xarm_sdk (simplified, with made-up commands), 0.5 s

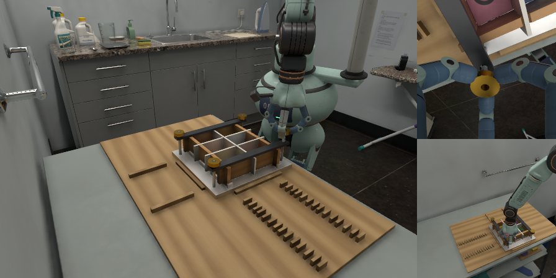R 345 187 109, 0 0 -100, -93 -36 0, 23, tips 0 -19 132, 15 8 132, -19 11 132. Base. Camera 975 500 446, -64 -61 -46, -69 73 -1
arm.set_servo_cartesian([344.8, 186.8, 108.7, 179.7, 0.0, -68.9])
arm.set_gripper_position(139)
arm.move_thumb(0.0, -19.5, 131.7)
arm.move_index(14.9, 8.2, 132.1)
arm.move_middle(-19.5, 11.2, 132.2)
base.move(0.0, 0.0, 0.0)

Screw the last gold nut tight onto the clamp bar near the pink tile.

arm.set_servo_cartesian([345.2, 187.6, 96.6, 179.9, -0.1, -68.8])
arm.set_gripper_position(48)
arm.move_thumb(0.0, -17.0, 130.5)
arm.move_index(9.8, 6.8, 129.6)
arm.move_middle(-13.3, 8.2, 129.1)
base.move(0.1, -0.1, 0.0)
